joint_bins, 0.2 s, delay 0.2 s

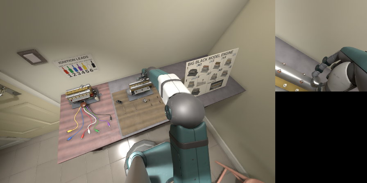R joints -79 49 78 15 2, 182 694 1061, -2 2 -100, 23 97 2, 0, tips 4 39 124, 27 57 125, 7 45 79. Torso joints 774. Base. Head 71 60. Camera -37 236 1709, 17 47 -87, 94 -33 0

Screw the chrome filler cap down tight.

128 128 128 128 128 0 129 128 127 126 128 127 127 128 129 128 128 128 128 128 128
